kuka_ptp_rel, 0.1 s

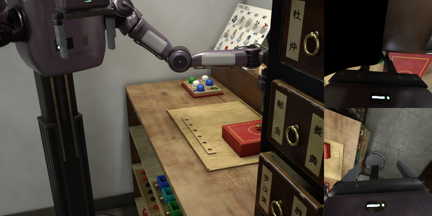R joints 148 9 -137 78 -77 62 140, 523 -125 1341, 0 0 -100, 0 -100 0, 110. L joints 35 33 40 47 -21 -95 37, 477 658 958, 0 0 -100, 91 -40 0, 37. Torso joints 851. Base. Camera 1257 -474 1521, -73 56 -39, 61 79 -4

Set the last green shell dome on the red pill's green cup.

L: PTP_REL {A1 -0.26, A2 -0.20, A3 -0.07, A4 -0.09, A5 0.10, A6 0.40, A7 0.07}
L: GRIP(34.8)
